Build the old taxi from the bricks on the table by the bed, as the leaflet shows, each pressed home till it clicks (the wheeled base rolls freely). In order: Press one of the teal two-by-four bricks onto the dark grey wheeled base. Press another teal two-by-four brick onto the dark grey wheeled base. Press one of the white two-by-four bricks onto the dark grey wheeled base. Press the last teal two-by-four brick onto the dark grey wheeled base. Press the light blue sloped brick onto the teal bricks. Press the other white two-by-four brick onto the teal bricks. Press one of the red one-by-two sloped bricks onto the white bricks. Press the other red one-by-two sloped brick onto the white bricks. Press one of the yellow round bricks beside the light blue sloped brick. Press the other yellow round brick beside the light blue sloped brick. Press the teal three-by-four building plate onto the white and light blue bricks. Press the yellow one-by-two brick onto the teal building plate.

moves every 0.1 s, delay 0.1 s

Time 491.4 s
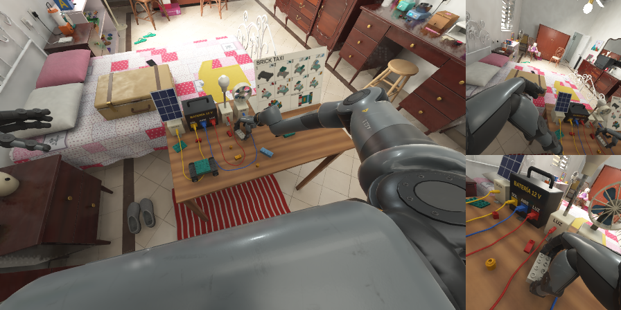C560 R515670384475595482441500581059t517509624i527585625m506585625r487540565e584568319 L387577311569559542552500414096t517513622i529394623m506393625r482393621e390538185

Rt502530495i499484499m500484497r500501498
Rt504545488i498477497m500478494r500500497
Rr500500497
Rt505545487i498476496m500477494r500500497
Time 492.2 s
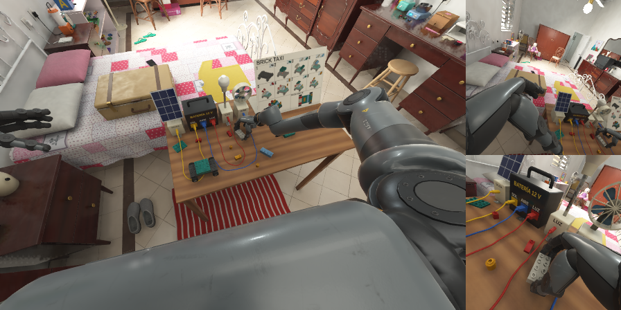C560 R515670383475595482441500581057t516511624i527584625m506584624r487541560e584568319 L387577311569559542552500414096t517513622i529394623m506393625r482393621e390538185

R498472497499501502500
R489470485493502510500
R478477470487504519500r500501499
R473485462484505524500
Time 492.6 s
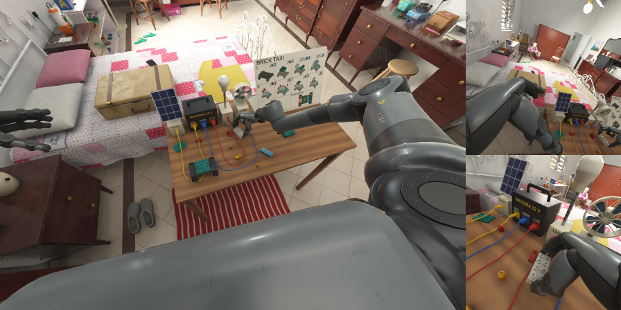C560 R512659379465591476442500582057t516511624i527584625m506584624r487542557e588562319 L387577311569559542552500414096t517513622i529394623m506393625r482393621e390538185

R472490459484506525500
R471490456489507517500
R470489453496509505500
R468488451505509490500
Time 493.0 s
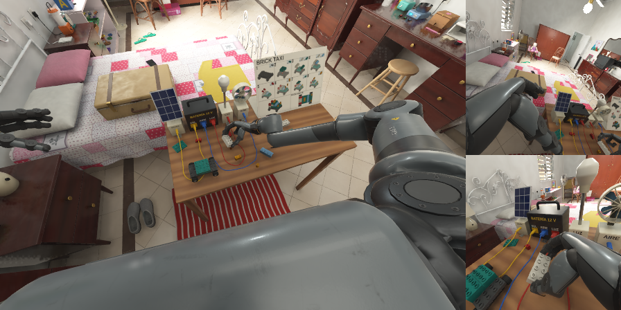C560 R497653357439572466453501588057t516511624i527584625m506584624r486542557e600573307 L387577311569559542552500414096t517513622i529394623m506393625r482393621e390538185

R468489451510508478500e506523482
R468490454512508474500e488517499
R470495459511507476500e474517510
R479506472507505484500e474517508
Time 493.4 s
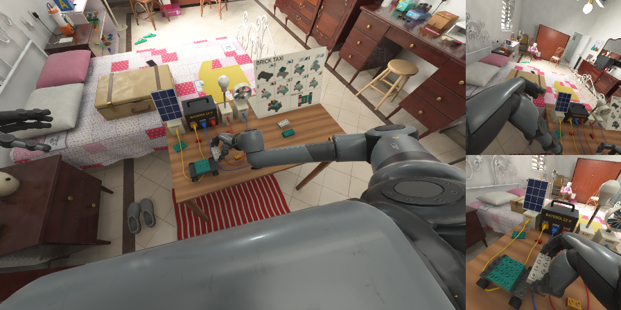C560 R485650338464592486465500594057t516511624i527584625m506584624r486542557e597582305 L387577311569559542552500414096t517513622i529394623m506393625r482393621e390538186

R489516485503502491500e481515503
R497514493e490509500
Re497503500
hold
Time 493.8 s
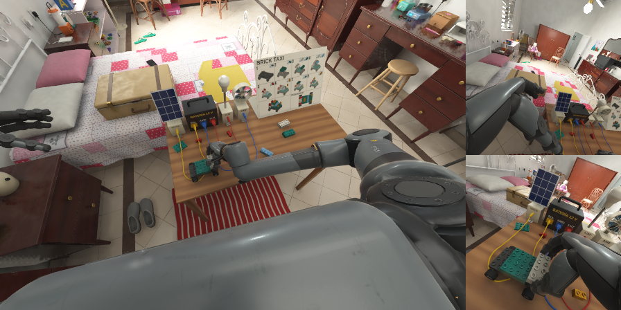C560 R483655334471595489467501594057t516511624i527584625m506584624r486542557e593586305 L387577311569559542552500414096t517513622i529394623m506393625r482393621e390538185

hold
R499500500
hold
R500501500501500500500
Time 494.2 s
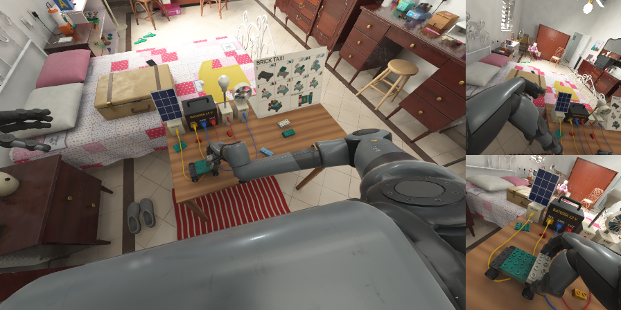C560 R482655334471595489467501594057t516511624i527584625m506584624r486542557e593586305 L387577311569559542552500414096t517513622i529394623m506393625r482393621e390538185

R501506502t506545487
R501512504501501501500
R500513503
R498511500
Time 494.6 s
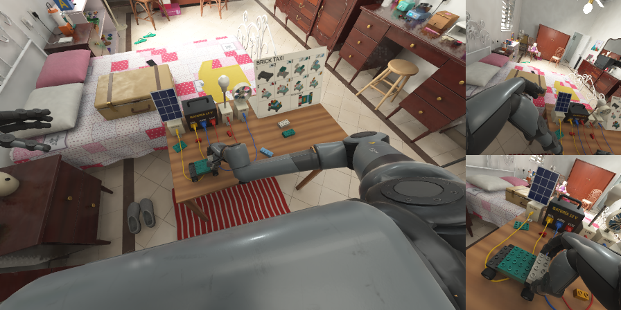C560 R482659335470595491467499595057t517510624i527584625m506584624r486542557e592589303 L387577311569559542552500414096t517513622i529394623m506393625r482393621e390538185

R499506499
R500502500
hold
R500500500
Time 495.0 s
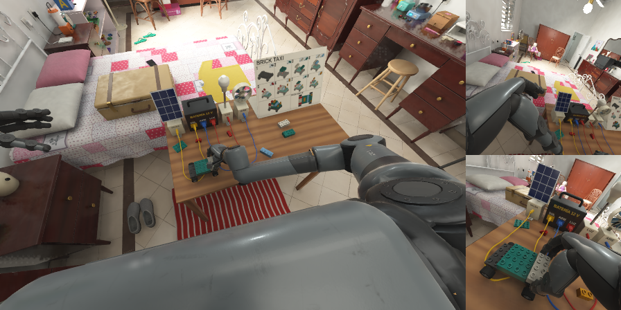C560 R482660335470595491467499595057t517510624i527584625m506584624r486542557e591590303 L387577311569559542552500414096t517513622i529394623m506393625r482393621e390538185

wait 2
R499500500500499500500
R498500500500498500500
hold
R500501500
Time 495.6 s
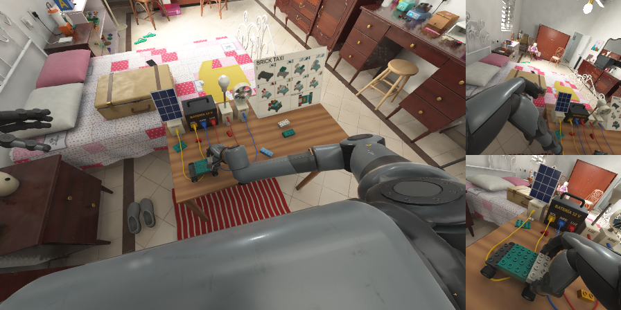C560 R481660335470595490466499594057t517510624i527584625m506584624r486542557e591590303 L387577311569559542552500414096t517513622i529394623m506393625r482393621e390538185

R500502500
R500502499
R501502498
R502502498499500500500
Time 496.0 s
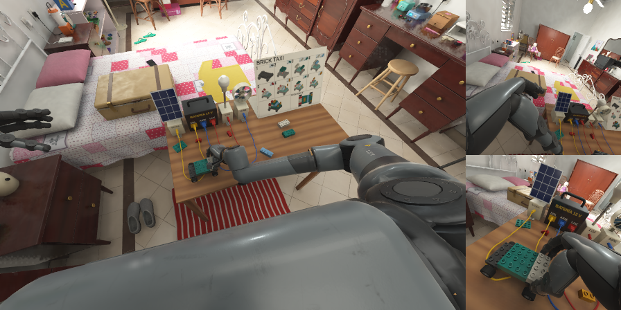C560 R482661335470595490466499594057t517510624i527584625m506584624r486542557e591590303 L387577311569559542552500414096t517513622i529394623m506393625r482393621e390538185

R501503499
R501505500
R502509500e498500501
R503513499499501499500e497501501
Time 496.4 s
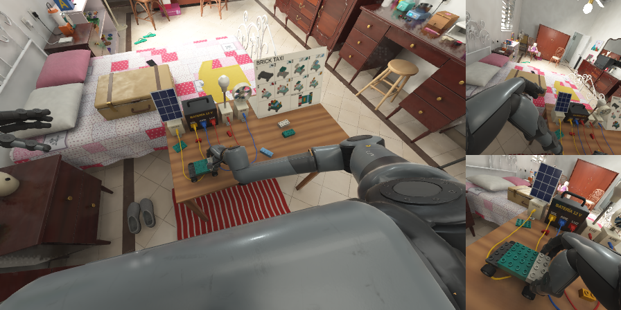C560 R481662335469595490465499594057t518510624i527584625m506584624r486542557e590590304 L387577311569559542552500414096t517513622i529394623m506393625r482393621e390538186

R504516499498501498500e497504499
R504518499t503545487m500477494
R504517499
R505518498
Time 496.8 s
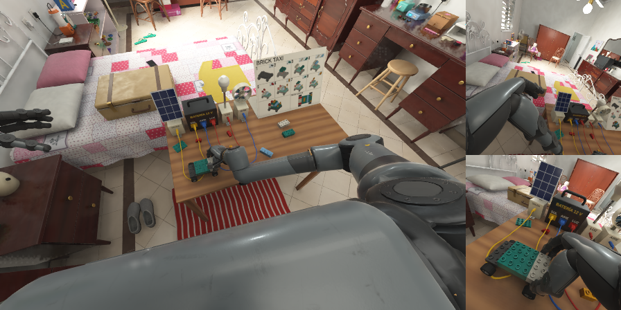C560 R481663335469595489466499594057t518510624i527584625m506583624r486542557e590590304 L387577312569559542552500414096t517513622i529394623m506393625r482393621e390538186

R505518498498501497500
hold
hold
hold
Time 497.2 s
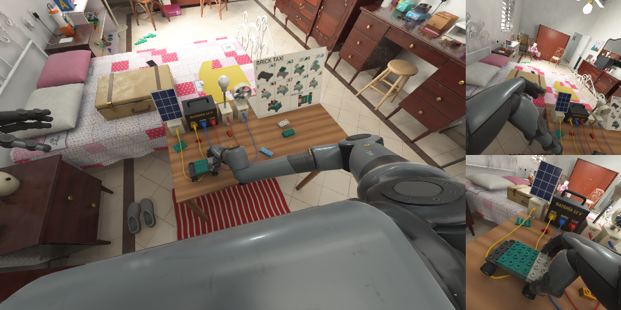C560 R482663336470595489466500594057t518510624i527584625m506583624r486542557e590590304 L387577312569559542552500414096t517513622i529394623m506393625r482393621e390538186

hold
R502509499499500499500
R500501500500500500500t502535493i499482498m500483497
R499500500t500512499i500494500m500494499
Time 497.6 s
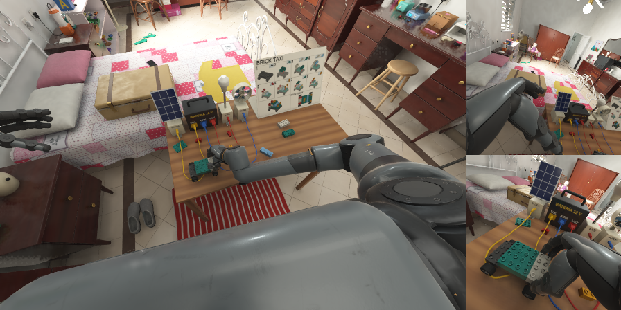C560 R482662335470595490466499594057t518510624i527584625m506583624r486542557e591590303 L387577311569559542552500414096t517513622i529394623m506393625r482393621e390538186

Rt500499500i500501500m500501500
Rt500499500
Rt500499500i500502500m500502500
Rt500499500i500502500m500502500
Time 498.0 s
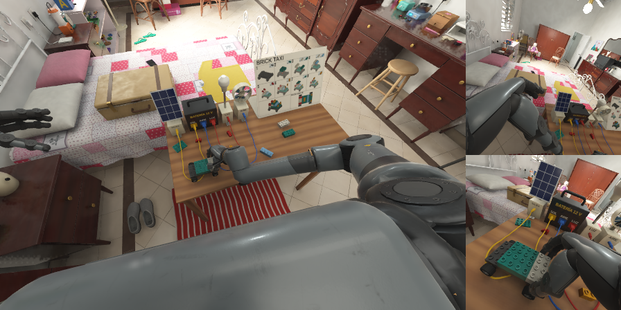C560 R482662335470595490466499594062t518507624i527586625m506586624r486542557e591590303 L387576311569559542552500414096t517513622i529394623m506393625r482393621e390538186

Rt500495499i500505500m500505500r500499501
Rt500492499i501508500m500508500r500499505
Rt500495500i501505500m500506500r500498506
Rt499499500i500501500m500501500r500499506
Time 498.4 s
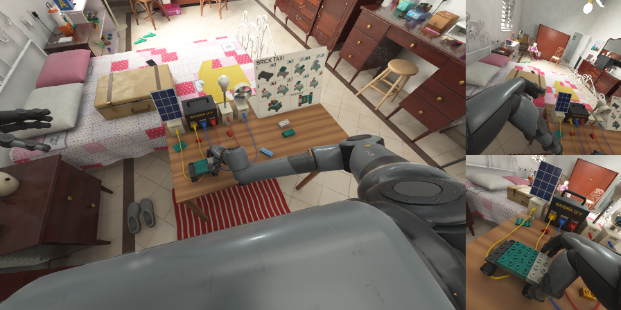C560 R482662335470595490466500594076t517501623i528593625m506593624r487541561e591590303 L387577311569559542552500414096t517513622i529394623m506393625r482393621e390538185

R501497501t499499500i500499500m500500501r500499505
R504486502499501502500
R509476505499504505500m500501500r500500502
R526482512497511512500e530492483
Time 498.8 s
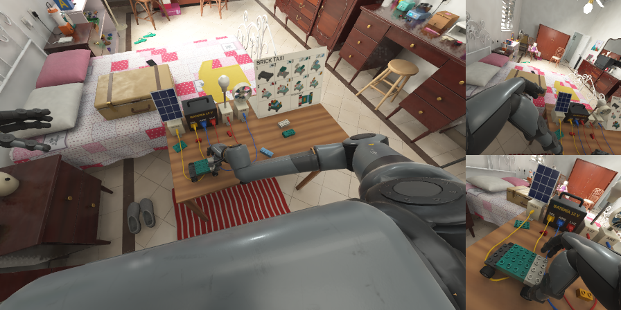C560 R483658335468594489467499594076t517500623i528592625m506593625r487540566e592589303 L387577311569559542552500414096t517513622i529394623m506393625r482393621e390538185

R543493519496519519500t500500501e540498465
R552500522496522523500
R553503523498523524500
R551504523500523522500
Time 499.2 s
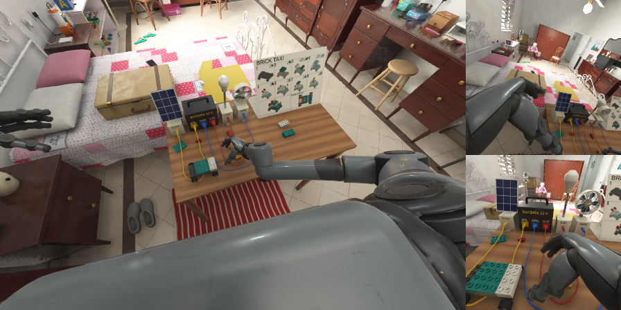C560 R503654346437578499498499600076t517500624i528592625m506593625r487540566e610590284 L387577311569559542552500414096t517513622i529394623m506393625r482393621e390538185

R550505522502524519500
R550504521503525515500
R552504521503525511500e488527445
R552504521502524506500e489517463
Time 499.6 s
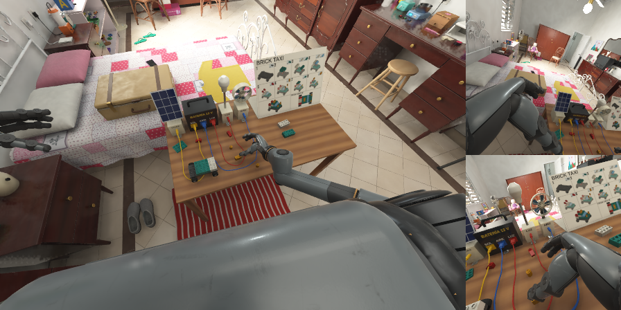C560 R525655357426562526533500594076t517500624i528592625m506593625r487540566e610601258 L387577311569559542552500414096t517513622i529394623m506393625r482393621e390538186

R551503522500524501500e490511476
R549500522497524495500e495505491
R549500521494523491500e502498506
R549498521491522488500e507492519
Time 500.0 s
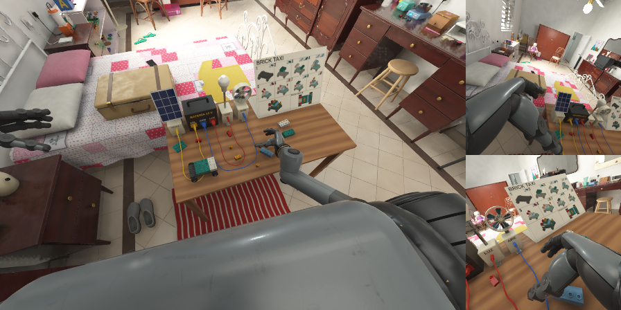C560 R544655365439565545560501580076t517500624i528592625m506593625r487540566e608603253 L387577311569559542552500414096t517513622i529394623m506393625r482393621e390538185

R549498522487521487500e506490527
R549498522483520486500e503491532
R549497522481520486500e499492536
R547498522480519487500e494494538
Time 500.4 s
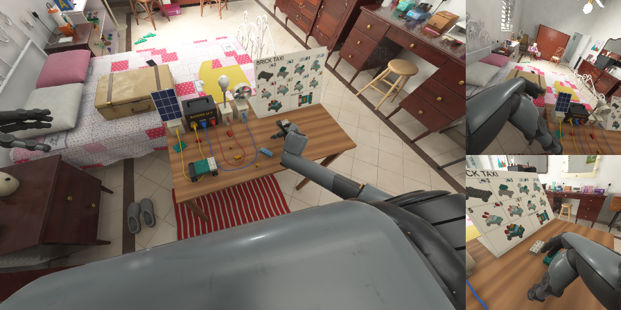C560 R569655376470585544584501555076t517500624i528592625m506593625r487540566e610598267 L387577311569559542552500415096t517513622i529394623m506393625r482393621e390538185

R543500520481516488500e489496538
R529510513486511492500e488500527
R514518506492506496500
R505514501
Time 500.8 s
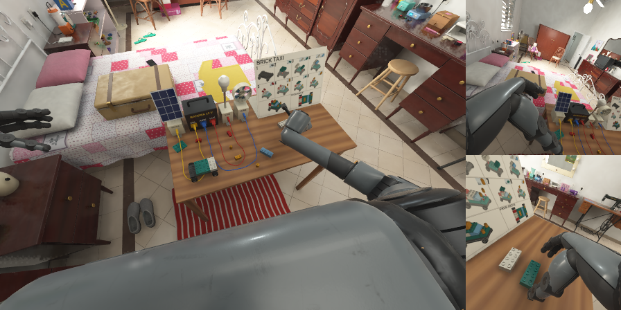C560 R583659382487595529592501539076t517500624i528592625m506593625r487540566e606598277 L387577311569559542552500415096t517513622i529394623m506393625r482393621e390538185

hold
hold
hold
hold
R498506507500500499500
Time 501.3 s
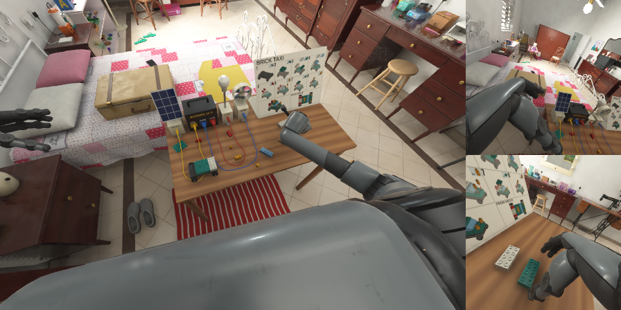C560 R583660382487595528592501539076t517500624i528592625m506593625r487540566e605598278 L387577311569559542552500414096t517513622i529394623m506393625r482393621e390538186

R496512513
R496516512
R497517508i500498500m500497500
R498516504t500502500m500498500
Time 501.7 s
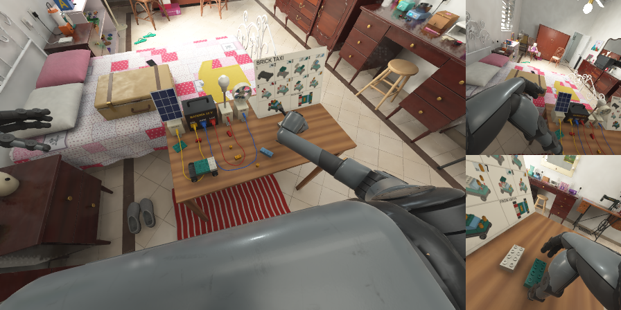C560 R582666386488595528592500539076t517500624i528592625m506593625r487540566e600600282 L387577311569559542552500414096t517513622i529394623m506393625r482393621e390538185

R500514501t501517501i499491501m500491500r500500498
R500509499t500502500i500499500m500499500r500500501
Rt500510500i500494500m500494499r500500499
Rt500494499i500504500m500503500r500500501
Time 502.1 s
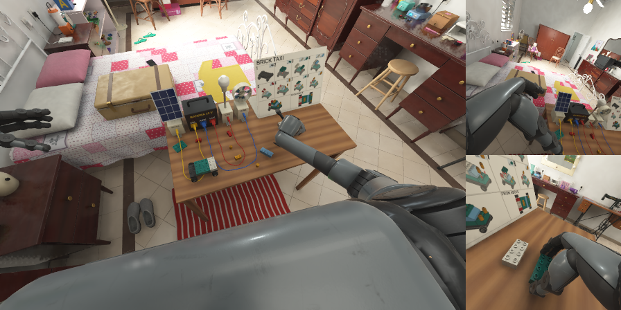C560 R581670387488595528592500539064t517508625i527588625m506588625r487540566e598602283 L387577311569559542552500414096t517513622i529394623m506393625r482393621e390538185

Rt500496499i500499500m500498500
Rt500503500i500496500m500496500
Rt501524498i499486499m500487498r500500498
Rt500500499i500500499m500499500r500500501
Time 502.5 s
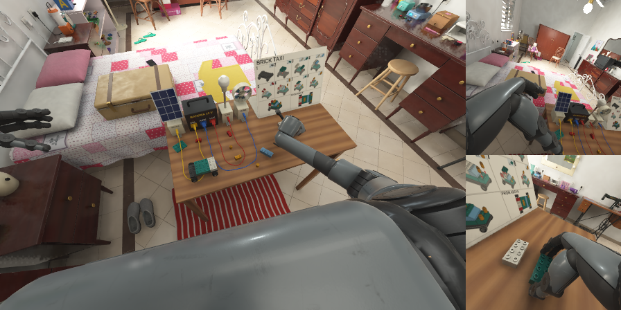C560 R582671387488595528592500539061t517507624i527585625m506585624r487540566e598602282 L387577311569559542552500414096t517513622i529394623m506393625r482393621e390538185

Rt501508500i500496500m500495500r500500499
Rt502526497i499487499m500487498r500500498
Rt503543490i498479497m500479495
Rt503543489i498479497m500479494r500500497
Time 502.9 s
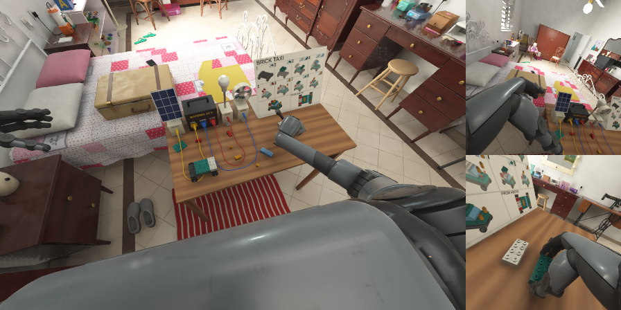C560 R582671387488595528592500539059t517509624i527584625m506584624r487540565e598602282 L387577311569559542552500414096t517513622i529394623m506393625r482393621e390538185

Rt504545488i498476496m500476494r500500497
Rt505544488r500500497
Rr500500497
Rr500500497
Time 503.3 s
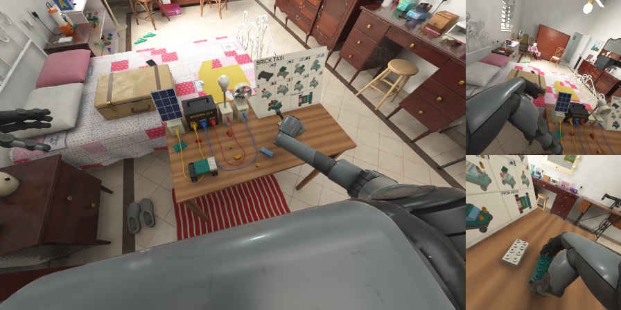C560 R582670387488595528592500539057t516510624i527583625m506584624r487540561e598602282 L387577311569559542552500414096t517513622i529394623m506393625r482393621e390538185

hold
R500497500r500501498
R500485500
R497473498502499501500e512492497
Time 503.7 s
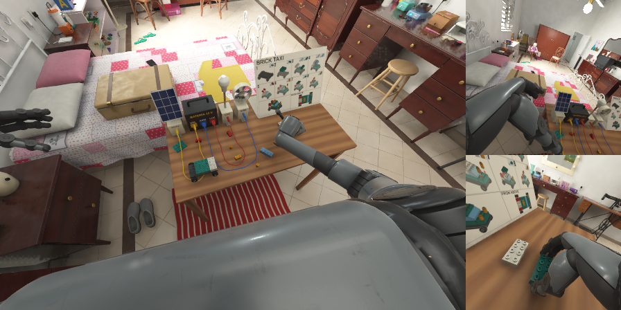C560 R582669387488595528592500539057t516510624i527583625m506584624r487541558e599601282 L387577311569559542552500414096t517513622i529394623m506393625r482393621e390538185

R484472491507497503500r500501499e515494487
R470477483512495505500e513501477
R460487477516493508500e509507470
R455495476518491510500e506509468
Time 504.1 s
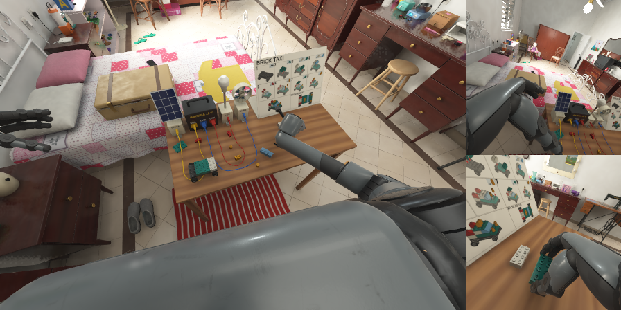C560 R573658382481590539590499544057t516510624i527583625m506584624r487542557e605601273 L387577311569559542552500414096t517513622i529394623m506393625r482393621e390538185

R453499476517488510500e503508469
R452499476516486511500e501507472
R452499477515485511500e500506475
R453499477513483511500t506544487r500501500e497506478
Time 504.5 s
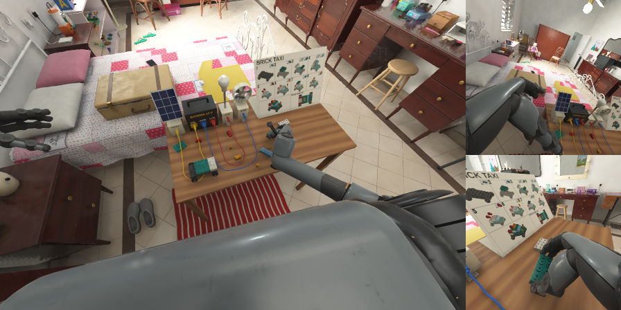C560 R552656372460574554581500559057t516510624i527583625m506584624r487542557e605604262 L387577311569559542552500414096t517513622i529394623m506393625r482393621e390538185

R453498478510481510500e490511474
R452497479508480509500e483515471
R453496480506479507500e487511481
R454495480504478505500e492506490
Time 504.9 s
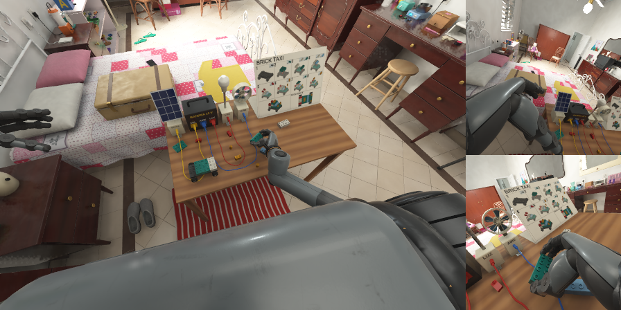C560 R530655362436560549561500579057t517510624i527583625m506583624r486543557e601609252 L387577311569559542552500414096t517513622i529394623m506393625r482393621e390538185

R453496481502478503500e496502501
R453495482500477501500
R453494482499477498500
R452494481499478494500e512485546
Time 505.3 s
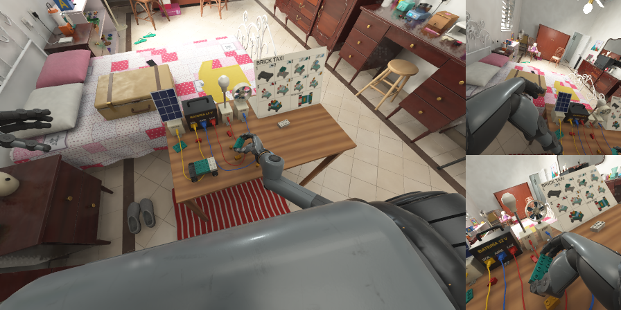C560 R509653353422557526531499595057t517510624i527583625m506583624r486543557e601608258 L387577311569559542552500414096t517513622i529394623m506393625r482393621e390538186

R452495480498479490500e509480557
R453495480498479487500e501477562
R453495479499481484500e490478562
R453496478500483482500e478481559
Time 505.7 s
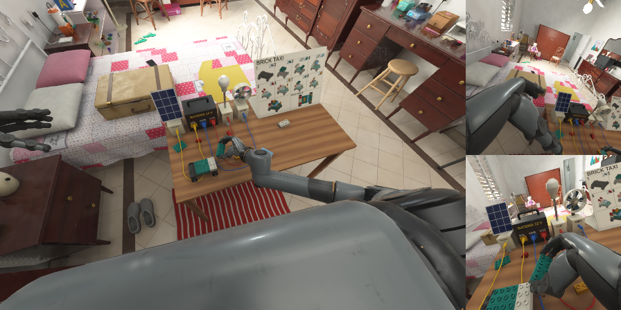C560 R488650343427569501500498600057t517510624i527583625m506583624r486543557e601600283 L387577311569559542552500415096t517513622i529394623m506393625r482393621e390538185

R452496477502484479500
R452496477503486477500
R453496476504488476500e445494540
R457499478505490477500e442495531
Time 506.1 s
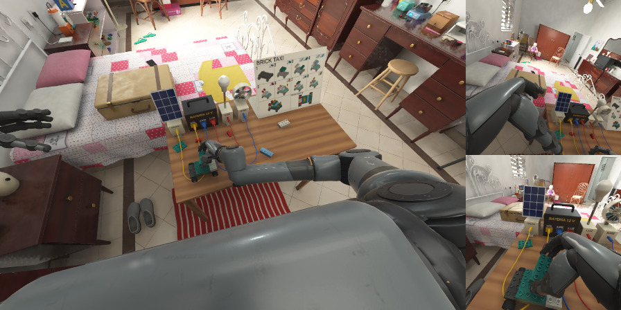C560 R467650332453588491478498598057t517510624i527583625m506583624r486543557e581596303 L387577311569559542552500415096t517513622i529394623m506393625r482393621e390538185

R471508485504493484500e456500516
R486515492502497493500e476504503
R496512497500499498500
hold
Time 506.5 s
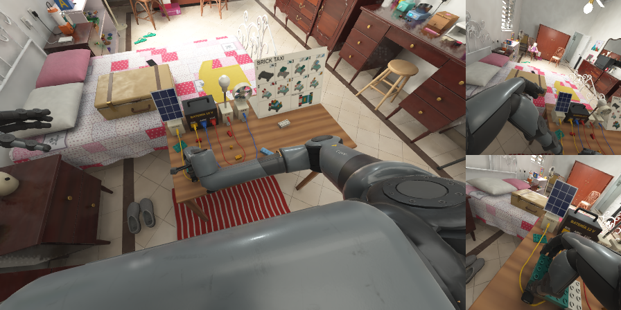C560 R458654326472596493469499595057t517510624i527583625m506583624r486543557e569596306 L387577311569559542552500414096t517513622i529394623m506393625r482393621e391538185

hold
hold
hold
R500507501
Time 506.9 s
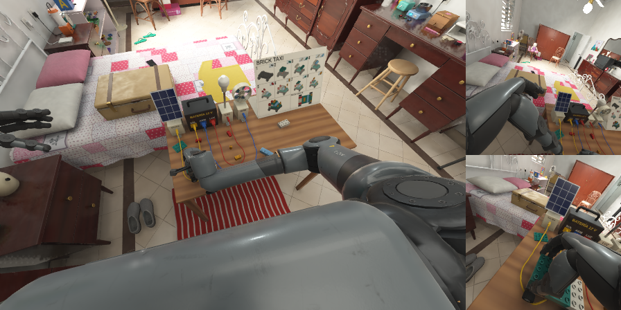C560 R457654326472596492469499595057t517510624i527583625m506583624r486543557e569596306 L387577311569559542552500414096t517513622i529394623m506393625r482393621e390538185

R500513502501499501500
R501514501
R502512501
R501507500
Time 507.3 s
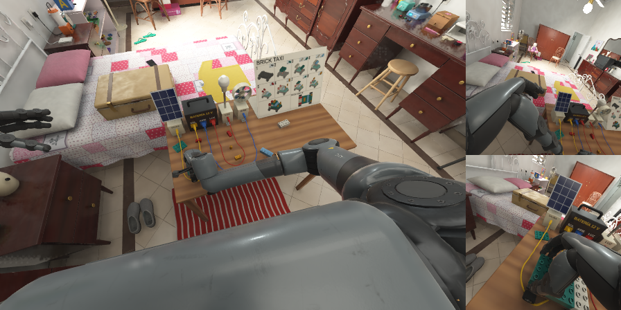C560 R457659327472596492468498595057t517510624i527583625m506583624r486543557e569598304 L387577311569559542552500414096t517513622i529394623m506393625r482393621e390538185

R500502500
hold
hold
hold
R501500500500499499500
